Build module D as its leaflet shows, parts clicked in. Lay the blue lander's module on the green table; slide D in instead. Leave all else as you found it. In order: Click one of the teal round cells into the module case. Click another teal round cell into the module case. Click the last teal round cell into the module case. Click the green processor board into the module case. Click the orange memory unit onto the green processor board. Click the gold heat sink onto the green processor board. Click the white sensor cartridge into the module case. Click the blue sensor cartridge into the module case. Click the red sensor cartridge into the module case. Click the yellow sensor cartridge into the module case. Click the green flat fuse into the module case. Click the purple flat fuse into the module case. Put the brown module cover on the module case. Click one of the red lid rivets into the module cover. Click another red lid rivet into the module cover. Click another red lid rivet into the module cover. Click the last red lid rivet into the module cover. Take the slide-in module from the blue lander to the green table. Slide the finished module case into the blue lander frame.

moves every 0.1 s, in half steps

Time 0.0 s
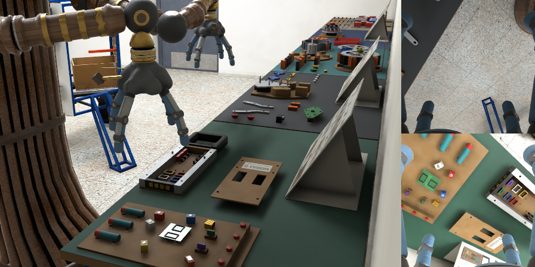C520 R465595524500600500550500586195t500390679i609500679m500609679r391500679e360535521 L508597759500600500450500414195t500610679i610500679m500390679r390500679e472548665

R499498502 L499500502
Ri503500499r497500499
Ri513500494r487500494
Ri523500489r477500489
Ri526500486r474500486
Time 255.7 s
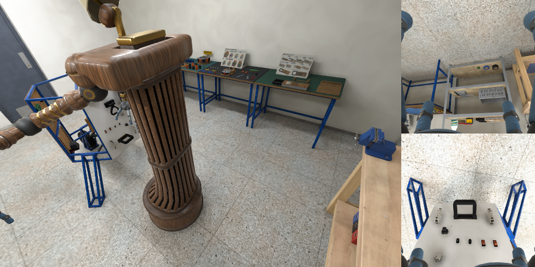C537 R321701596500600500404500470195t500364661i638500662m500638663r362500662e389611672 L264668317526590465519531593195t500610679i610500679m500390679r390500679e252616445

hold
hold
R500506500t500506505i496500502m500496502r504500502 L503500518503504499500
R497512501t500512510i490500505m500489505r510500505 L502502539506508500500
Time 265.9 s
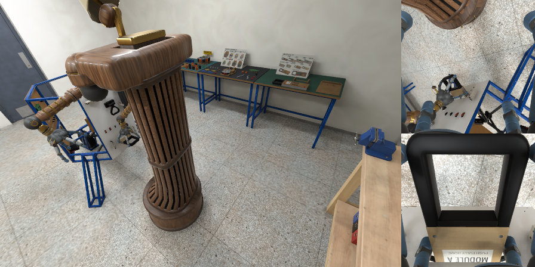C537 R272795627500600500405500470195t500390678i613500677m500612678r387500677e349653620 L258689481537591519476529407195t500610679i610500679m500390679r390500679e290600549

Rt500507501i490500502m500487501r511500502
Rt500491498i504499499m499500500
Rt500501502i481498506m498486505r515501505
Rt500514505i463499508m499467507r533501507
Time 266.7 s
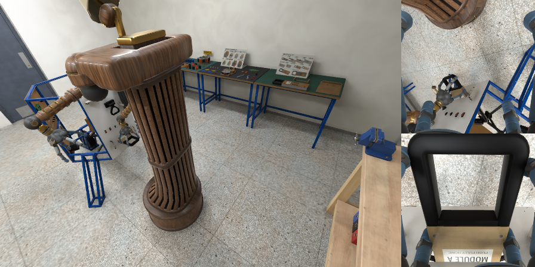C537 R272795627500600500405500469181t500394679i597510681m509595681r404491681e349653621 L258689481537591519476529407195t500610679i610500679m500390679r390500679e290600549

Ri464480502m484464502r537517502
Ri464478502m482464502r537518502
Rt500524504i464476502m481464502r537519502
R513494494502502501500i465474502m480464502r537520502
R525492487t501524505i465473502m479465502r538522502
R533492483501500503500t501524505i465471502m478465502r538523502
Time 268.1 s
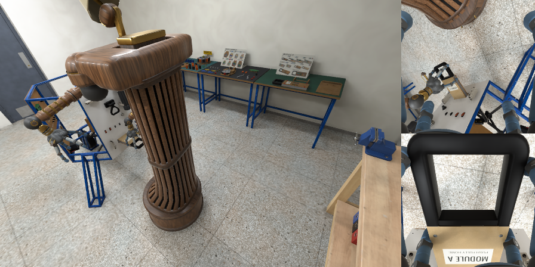C537 R299793613500600500404500470181t500394679i597509681m509595682r404492681e373653640 L258689481537591519476529407195t500610679i610500679m500390679r390500679e290599549

R566494465t502525505m468464500e547508518
R566494465t502526505e546508515
R566496465t502526505e544508513
R564496464t502526505
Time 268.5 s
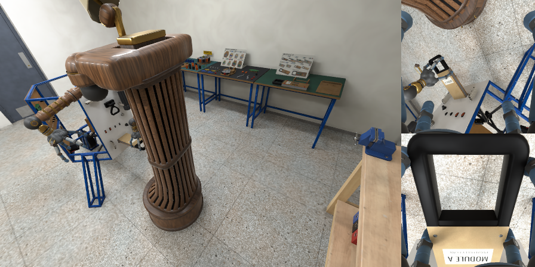C537 R314793605500600500404500471181t500394679i597509681m509595682r404492681e383654643 L258689481537591519476529407195t500610679i610500679m500390679r390500679e290600549

R564494466t502526505
R566488473t502526505
R567478482503502503500t503526505
R568460499503512503500t503526505
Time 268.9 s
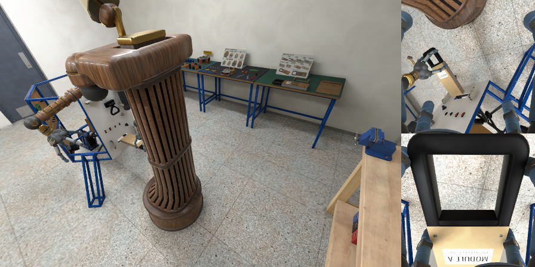C537 R327792600500600500404500471181t500394679i597509681m509595682r404492681e394654647 L258689481537591519476529407195t500610679i610500679m500390679r390500679e290600549

R570444513503522505500t503526505
R570434525503524505500t503526505
R567428533503524503500t503526505e582460540
R563424538503524503500t503526505i466468501e580454537
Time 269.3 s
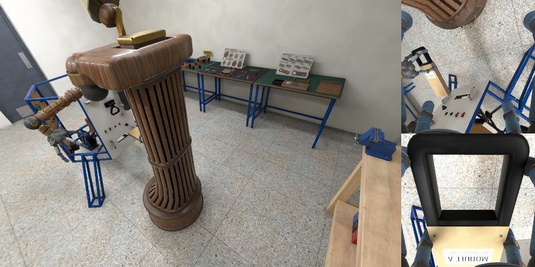C537 R344778604499600500401499488181t500394679i597509681m509595682r404492681e412647655 L258689481537591519476529407195t500610679i610500679m500390679r390500679e290600549

R558422540503524503500t503527505e582450531
R553420545503526503500t503527505e582448527
R549420548503530503500t503527505e582448521
R544418551503530503500t503527505
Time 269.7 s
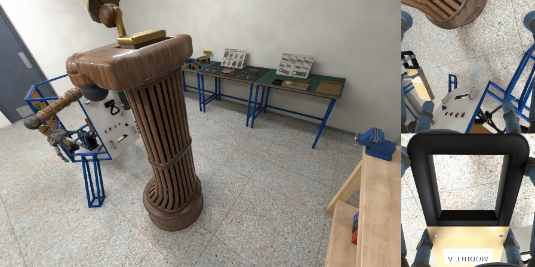C537 R357761614499600500400499510181t500394679i597509681m509595682r404492681e431635662 L258689481537591519477529407195t500610679i610500679m500390679r390500679e290600549

R541416554504530501500t503527505
R539418555504530501500t503527505
R537418554503528503500t503527505
R537418554506526502500t503527505
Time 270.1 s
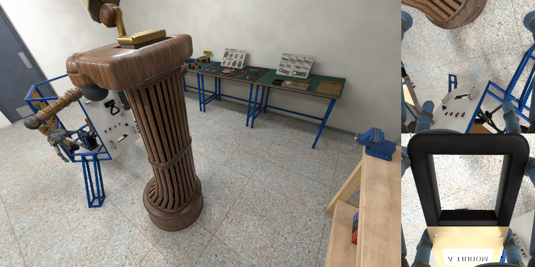C537 R365743627500600499405500532181t500394679i597509681m509595682r404492681e448621665 L258689481537591519476529407195t500610679i610500679m500390679r390500679e290600549

R539418555506528502500t503527505
R537416554506528502500t503527505
R537416554506528502500t503527505
R537418554504528501500t504528505e556434489
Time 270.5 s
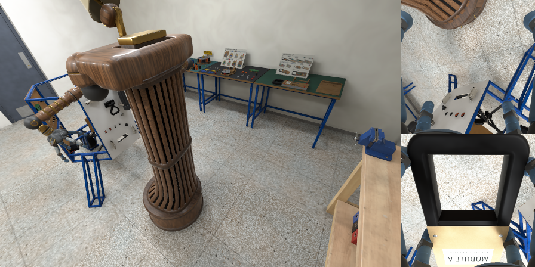C537 R374725639500600499415501552181t500394679i597509681m509595682r404492681e463606663 L258689481537591519476529407195t500610679i610500679m500390679r390500679e290600549

R537418554504528499500t504528505i465468501e552434488
R536420552506526500500t504528505e547440484
R535426547506524500500t504528505e539440485
R528442537506518500500t504528505e520434496
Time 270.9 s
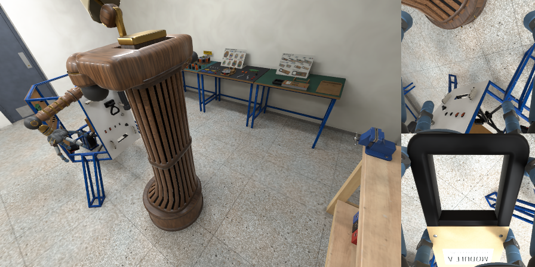C537 R382708651500600497428502569181t500394679i597509681m509595682r404492681e475591660 L258689481537591519476529407195t500610679i610500679m500390679r390500679e290600549

R517460525506512500500t504528505e499434508
R507478511506506500500t504528505r537531500e492458510
Rt504528505
Rt504528505
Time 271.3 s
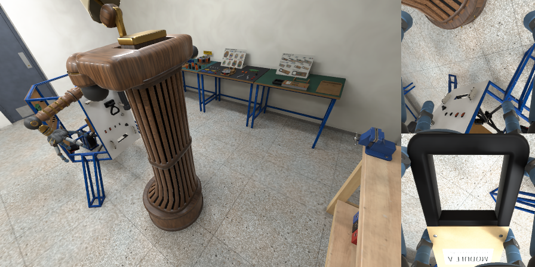C537 R384704655500600497432502574181t500394679i597509681m509595682r404492681e475582661 L258689481537591519476529407195t500610679i610500679m500390679r390500679e290600549

R503494499509498499500t504528505
R503494497511500499500t504528505
R501494496t504529505
R501494498508500501500t504529505
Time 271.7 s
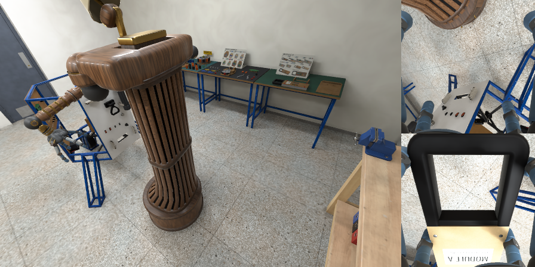C537 R384704655500600499432501574181t500394679i597509681m509595682r404492681e475582661 L258689481537591519476529407195t500610679i610500679m500390679r390500679e290600549

Rt504528505
Rt504528505
Rt504528505
Rt504528505 B499495498
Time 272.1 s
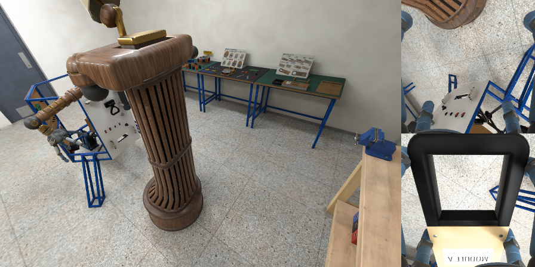C537 R384704655500600499432500573181t500394679i597509681m509595682r404492681e475582661 L258689481537591519476529407195t500610679i610500679m500390679r390500679e290600549

Rt504528505 B497487493
Rt504528505 B495478488
R508498503506500500500t504528505 B492470484
Rt504528505 B490463480
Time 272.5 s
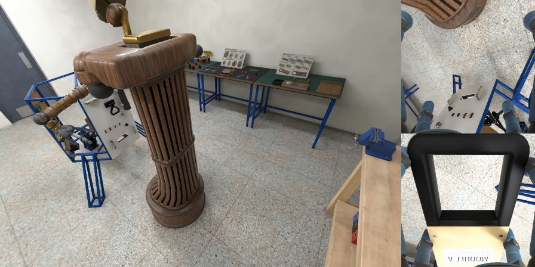C537 R398704664500600500435500576181t500394679i597509681m509595682r404492681e487582665 L264689495538591518473530408195t500610679i610500679m500390679r390500679e298600560

R504496501t504528505 B489457476
Rt504528505 B487452473
Rt504528505 B486449472
Rt504528505 B486448471
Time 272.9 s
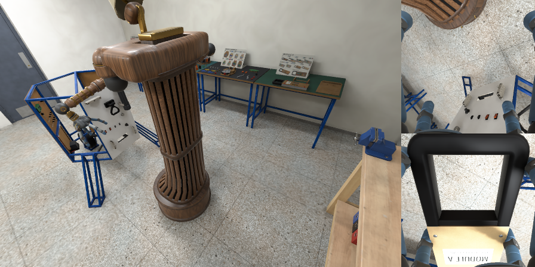C537 R427704680500600500442500581181t500394679i597509681m509595682r404492681e514582673 L280689524539591514465529411195t500610679i610500679m500390679r390500679e318600584

Rt504528505 B486448471
Rt504528505 B486450472
Rt504528505 B487453474
Rt504528505 B489457476
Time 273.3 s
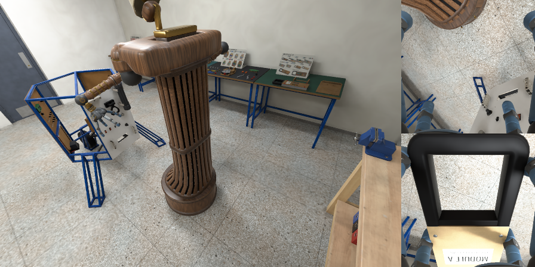C537 R457704694500600500449500586181t500394679i597509681m509595682r404492681e544582680 L298689550540591511458529414195t500610679i610500679m500390679r390500679e340600607

Rt504528505 B491463479
Rt504528505 B492470483
Rt504528505 B494478487
Rt504528505 B497486492
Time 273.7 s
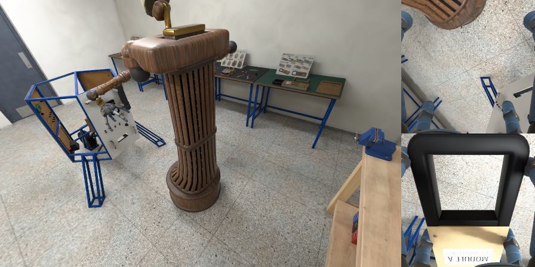C537 R475704700499600499453500588181t500394679i597509681m509595682r404492681e563582683 L309689565541591509453529416195t500610679i610500679m500390679r390500679e355600621

Rt504528505 B499494497
Rt504528505 B501494497
Rt504528505 B502487493
R506496502507500498500t504528505 B503478488
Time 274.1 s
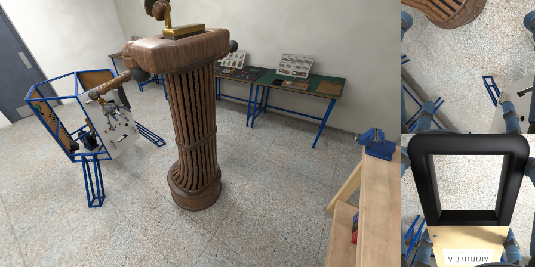C537 R479703703500600500454500589181t500394679i597509681m509595682r404492681e568582684 L310690570542591509452530417195t500610679i610500679m500390679r390500679e359600626

R511500506t504528505 B504470483
Rt504528505 B505462478
Rt504528505 B505456475
Rt504528505 B506452473
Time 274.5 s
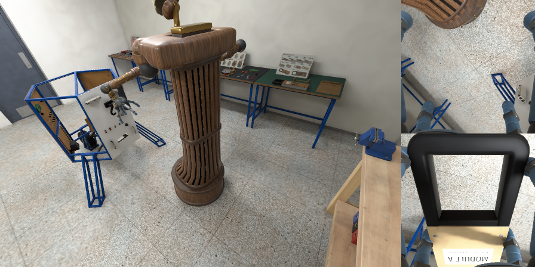C537 R498704714500600500460500592181t500394679i597509681m509595682r404492681e586582689 L322689592542591506447529420195t500610679i610500679m500390679r390500679e375600645

Rt504528505 B506449472
Rt504528505 B506448471
Rt504528505 B506449470
Rt504528505 B506450471
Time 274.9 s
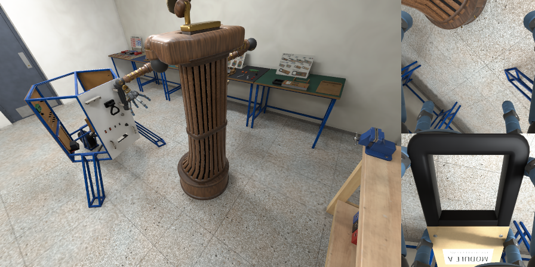C537 R530704730500600500470500595181t500394679i597509681m509595682r404492681e612582695 L342689626542591501439529426195t500610679i610500679m500390679r390500679e397600670

Rt504528505 B505453473
Rt504528505 B505459476
Rt504528505 B505465480
Rt504528505 B504472484
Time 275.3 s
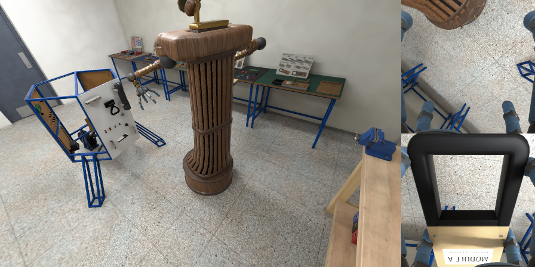C537 R553704738499600500477500597181t500394679i597509681m509595682r404492681e633582698 L358689648542591498434529431195t500610679i610500679m500390679r390500679e417600690

Rt504528505 B502481489
Rt504528505 B501490494
Rt504528505 B502495497
Rt504528505 B506492494
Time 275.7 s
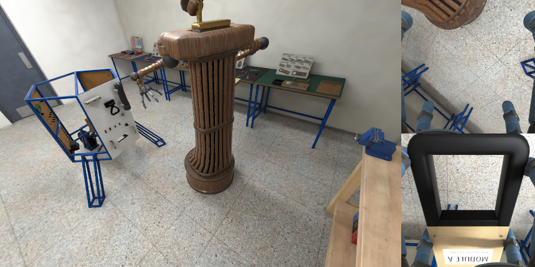C537 R558704740500600500478500598181t500394679i597509681m509595682r404492681e640582699 L362689653542591498433529432195t500610679i610500679m500390679r390500679e423600695

Rt504528505 B512482487
Rt504529505 B518472481
Rt504529505 B523463475
Rt504528505 B528456470
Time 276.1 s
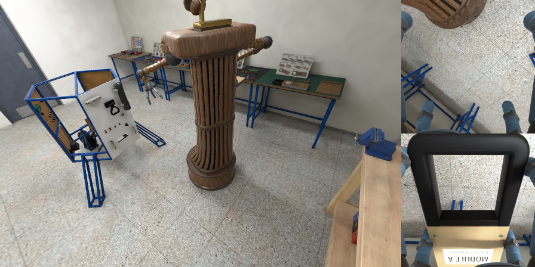C537 R571704748500600500484500599181t500394679i597509681m509595682r404492681e651582704 L370689672542591496430530436195t500610679i610500679m500390679r390500679e435600712

Rt504528505 B531451467
Rt504528505 B531449466
Rt504528505 B531449466
Rt504528505 B530452467
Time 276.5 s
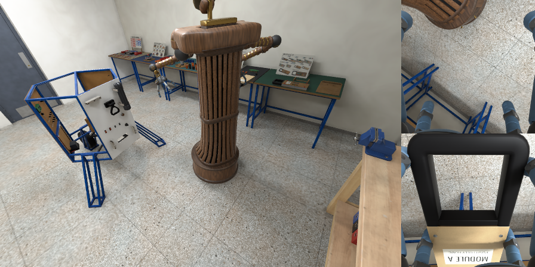C537 R599704764500600500494500600181t500394679i597509681m509595682r404492681e673582710 L391689710541591491423529443195t500610679i610500679m500390679r390500679e459600741

Rt504528505 B528455469
Rt504528505 B524461473
Rt504528505 B520469478
Rt504528505 B514478484
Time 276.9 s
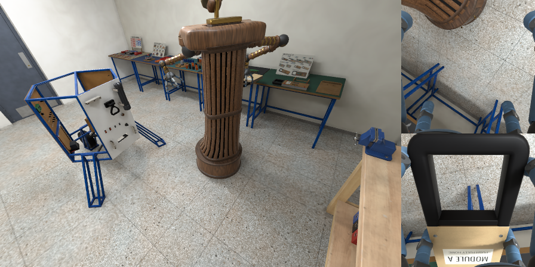C537 R624704774499600500503500600181t500394679i597509681m509595682r404492681e691582713 L412689739540591487418529451195t500610679i610500679m500390679r390500679e480600763

Rt504528505 B508488491
Rt504528505 B504495496
Rt504528505 B507495495
Rt504528505 B516490489
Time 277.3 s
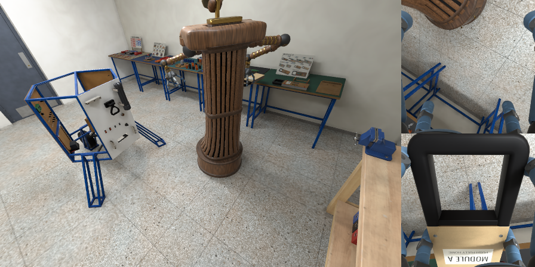C537 R627703775500600501505499600181t500394679i597509681m509595682r404492681e695582714 L414689744540591487417530452195t500610679i610500679m500390679r390500679e485600768

Rt504529505 B525483483
Rt504529505 B532477478
Rt504528505 B538472474
Rt504528505 B543469470
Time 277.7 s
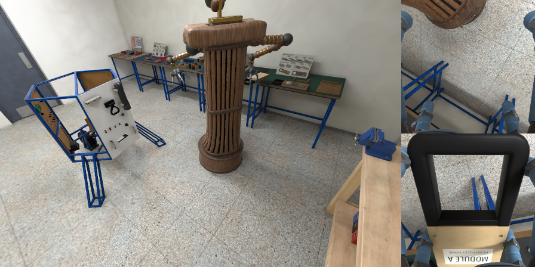C537 R643704787500600500513500599181t500394679i597509681m509595682r404492681e704583720 L429689772539591484414529458195t500610679i610500679m500390679r390500679e499600787

Rt504528505 B545468468
Rt504528505 B545467467
Rt504528505 B545467468
Rt504528505 B543469470
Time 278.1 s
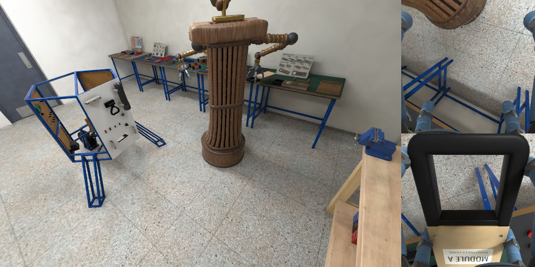C537 R664704798500600500522500597181t500394679i597509681m509595682r404492681e718582725 L449689805537591480410529467195t500610679i610500679m500390679r390500679e520600813

Rt504528505 B539472472
Rt504528505 B533476475
Rt504528505 B527481480
Rt504528505 B519487487
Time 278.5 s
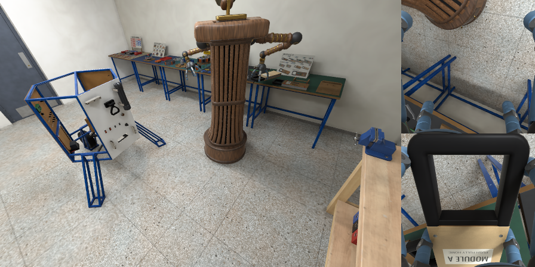C537 R679704805500600500529500596181t500394679i597509681m509595682r404492681e729582728 L465689827535591477408529474195t500610679i610500679m500390679r390500679e538600831

Rt504528505 B510493493
Rt504528505
Rt504528505
Rt504528505
